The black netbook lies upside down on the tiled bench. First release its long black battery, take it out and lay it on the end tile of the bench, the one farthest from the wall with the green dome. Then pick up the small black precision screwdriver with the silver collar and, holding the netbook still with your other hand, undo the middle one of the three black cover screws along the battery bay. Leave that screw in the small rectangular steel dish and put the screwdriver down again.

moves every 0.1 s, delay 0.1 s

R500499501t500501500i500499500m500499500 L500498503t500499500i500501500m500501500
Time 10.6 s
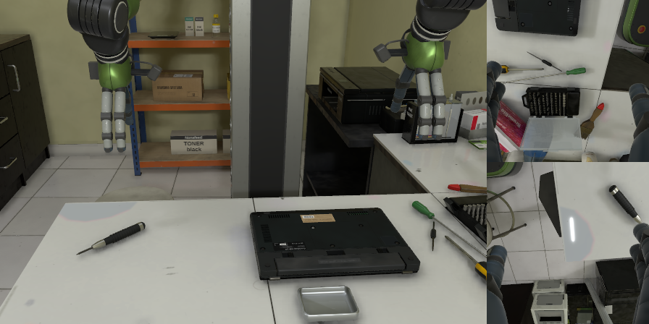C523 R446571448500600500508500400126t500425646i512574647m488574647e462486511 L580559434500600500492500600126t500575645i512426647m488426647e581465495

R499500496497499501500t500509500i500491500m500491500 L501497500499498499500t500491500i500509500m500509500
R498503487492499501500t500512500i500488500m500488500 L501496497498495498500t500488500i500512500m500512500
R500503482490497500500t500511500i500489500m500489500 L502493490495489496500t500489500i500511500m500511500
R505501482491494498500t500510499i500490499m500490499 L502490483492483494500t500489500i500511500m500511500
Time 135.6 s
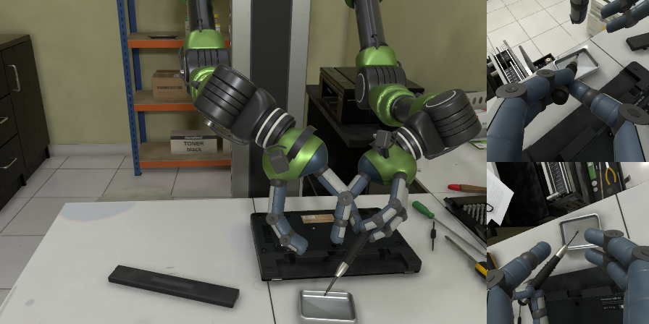C523 R531585375528586459408537514034t500474645i512525647m488525646e484550486 L551588389457556429419512558000t500509642i512497644m488488647e585563505

R500520501e500522497 Le500521494
R500517502e500520497 L500499501e500518494
R500514502e500516497 Le500514495
R500512501e500511497 Le500510496
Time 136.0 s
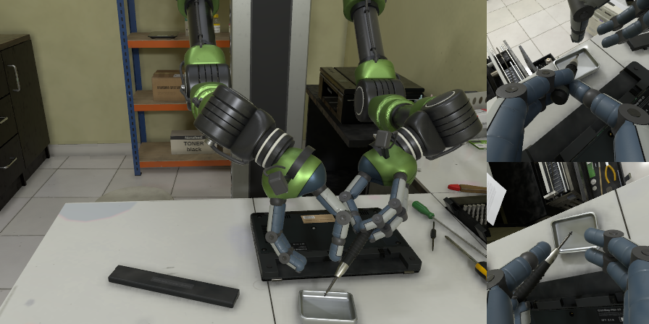C523 R531592375528587459408537514034t500474645i512525647m488525646e484558486 L551588389457556429419512558000t500509642i512497644m488488647e585570504

R500510501e500507497
R500507501e500505497 L500500501
hold
hold
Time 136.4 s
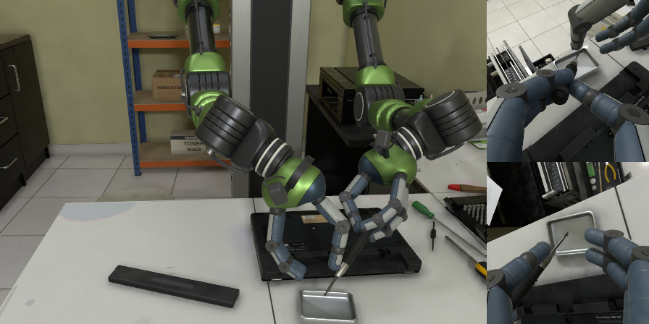C523 R531595375528586459408537514034t500474645i512525647m488525646e485562486 L551588389457556429419512558000t500509642i512497644m488488647e585574503

hold
hold
hold
hold
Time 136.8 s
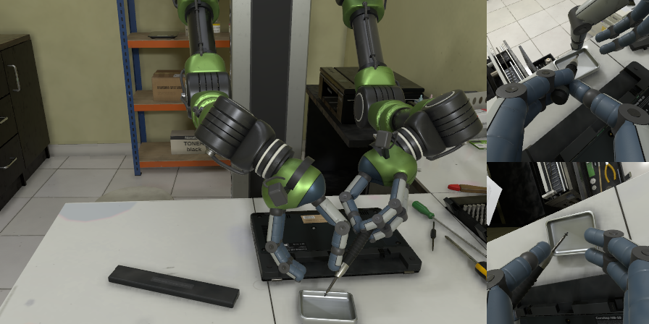C523 R531595375528586459408537514034t500474645i512525647m488525646e485563486 L551588389457556429419512558000t500509642i512497644m488488647e585574503

hold
hold
R500502501t500505500i500494500m500496501 L499500501
R501505500 L499501502
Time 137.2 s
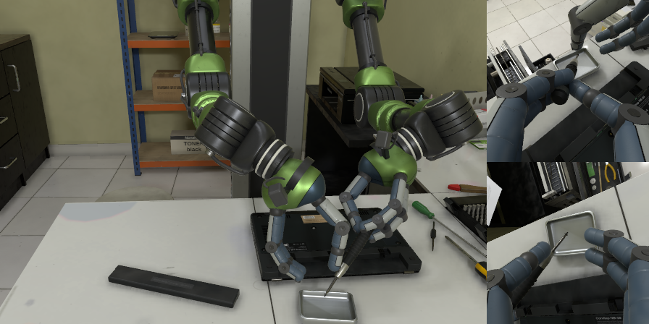C523 R531595375528586459408537514034t500474645i512525647m488525646e485563486 L551588389457556429419512558000t500509642i512497644m488488647e585574503

R503509499t500505500m500496500 L499503502
R505513497t500505500i500495500m500494500 L499505502
R505515496t500502499i500498499m500497499 L499506502
R505516496t500506498i500494498m500494498 L499507502
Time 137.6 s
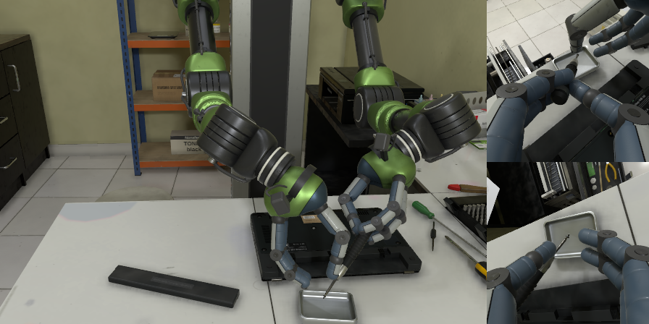C523 R532599374528586459408537514022t500480645i512519647m488520647e485562486 L551589390457556429419512558000t500509642i512497644m488488647e585575504

R504514497t500501500i500498500m500499500 L499506501
R503511497t500506499i500495499m500495499 L499504501
R503508497t500510497i500493498m500493498
R502507498t500501500i500499500m500499500
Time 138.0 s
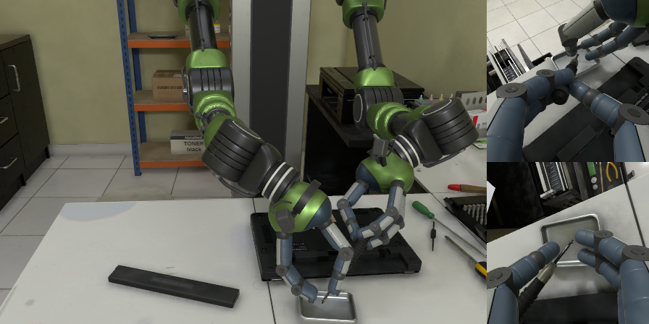C523 R534603373528586459408537514014t500484644i512514646m488516646e486560484 L551592390457556429419512558000t500509642i512497644m488488647e585575504

R502506498t500496501i500503501m500502501
R501504499t500493503i500505502
hold
Rt500499501
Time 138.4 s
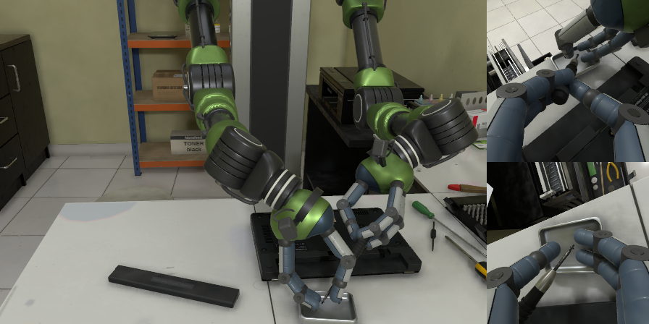C523 R534605371528586459408537514015t500482645i512516646m488515646e486557482 L551592390457556429419512558000t500509642i512497644m488488647e585575504

Rm500502501
hold
hold
Rm500503501
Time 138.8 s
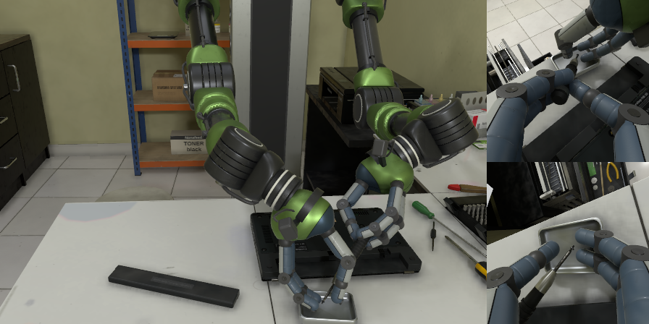C523 R534605371528587459408537514016t500482646i512516647m488515646e486557482 L551592390457556429419512558000t500509642i512497644m488488647e585575504

hold
L500500500
hold
Rm500503501 L500500500
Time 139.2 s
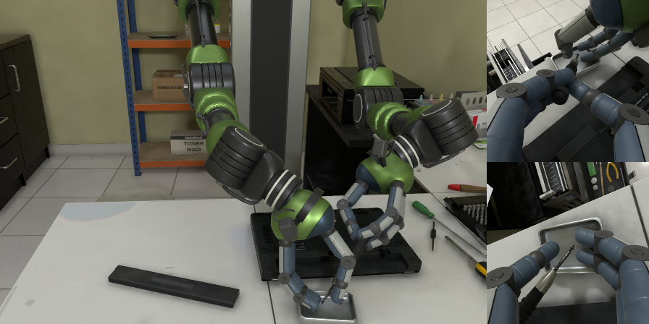C523 R534605371528587459408537514016t500483646i512516647m488516646e487557482 L551592390457556429419512558000t500509642i512497644m488488647e585575504

hold
hold
Rm500503501
Lm500527485
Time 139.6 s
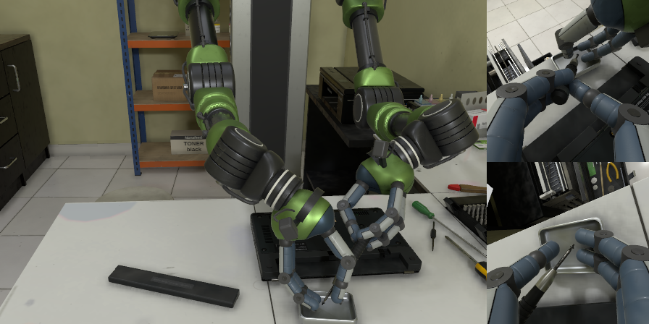C523 R534605371528587459408537514016t500483646i512516647m488516647e487557482 L551592389457556429419512558000t500509642i512497644m488488647e585575504

Rm500504501
hold
Rt500505500i500495500m500496500
Rm500495500
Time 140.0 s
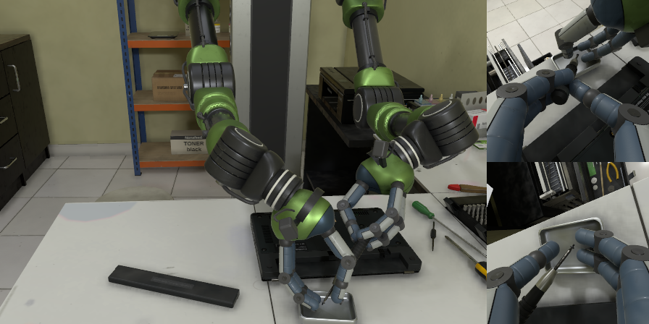C523 R534605371528587459408537514016t500483646i512516647m488516647e487557482 L551592389457556429419512558000t500509642i512497644m488488647e585575504

R500500502t500505500i500495500m500495500
Rt500505500i500495500m500495500
R500498502t500505500i500495500m500495500
Rt500505500i500495500m500495500
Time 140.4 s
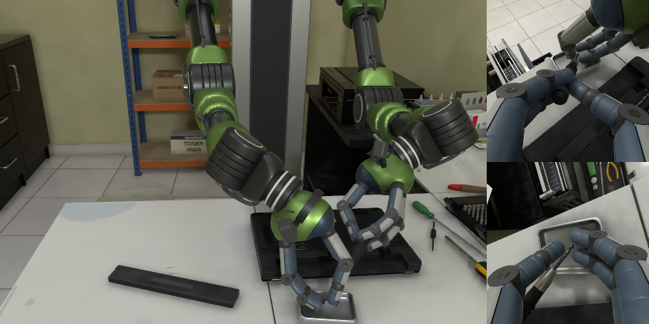C523 R534606371528587459408537514002t500490646i512509647m488510647e487557482 L551592389457556429419512558000t500509642i512497644m488488647e585575504

Rt500505500i500495500m500494500
Rt500504499i500497499m500497499
Rt500503498
Rt500505498i500497499m500496498
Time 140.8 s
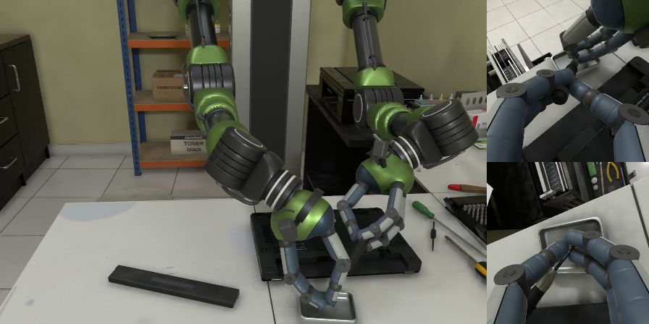C523 R534606371528586459408537514000t500493646i512505646m488507647e486557482 L551592389457556429419512558000t500509642i512497644m488488647e585575504

hold
hold
hold
hold
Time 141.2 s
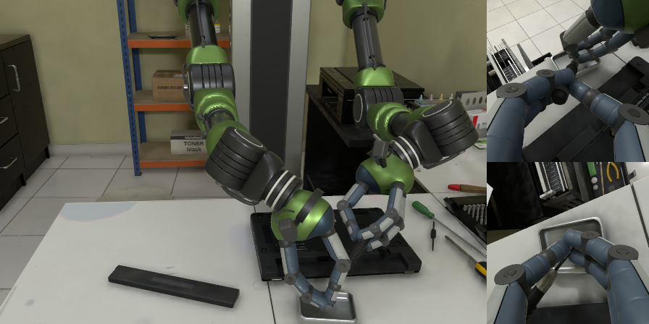C523 R534606371528586459408537514000t500494646i512504646m488507647e486557482 L551592389457556429419512558000t500509642i512497644m488488647e585575504

L501498502
L502498503
L503496504
L505495506
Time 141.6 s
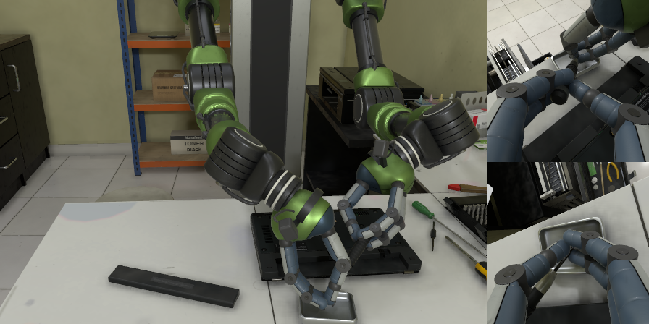C523 R534606371528586459408537514000t500494646i512504646m488506647e487557482 L551592390457556429419512558000t500509642i512497644m488488647e585575504

L506493507
L506493508
L506494507
L506494507
